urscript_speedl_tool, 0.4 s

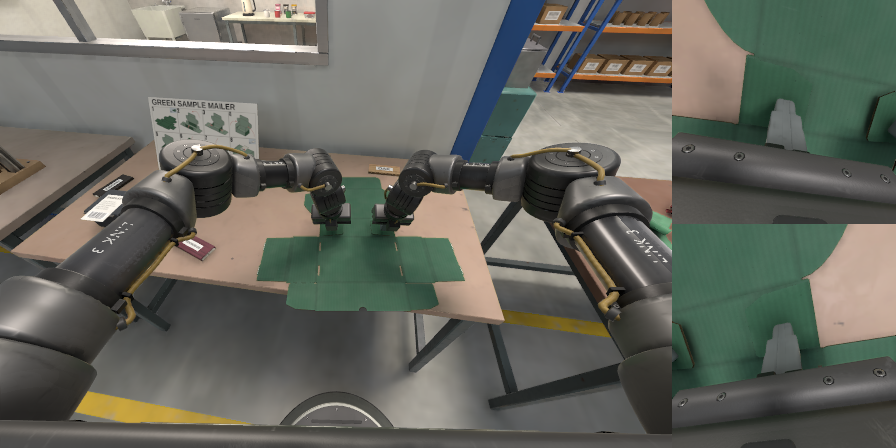R 156 588 519, -7 94 35, 100 7 1, 0. L -5 587 520, 8 93 35, 100 -7 -4, 0. Base. Head 1 48. Camera 611, 0 74 67, 100 0 0

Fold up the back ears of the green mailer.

speedl(in_tool([-0.006, 0.053, -0.131, 0.12, -0.18, 0.02]), a=5) # right
rq_move(254) # right
speedl(in_tool([-0.006, -0.052, -0.130, -0.11, -0.17, -0.02]), a=5) # left
rq_move(254) # left
set_base([0.000, 0.000, 0.000])
set_head([0.00, 0.00])
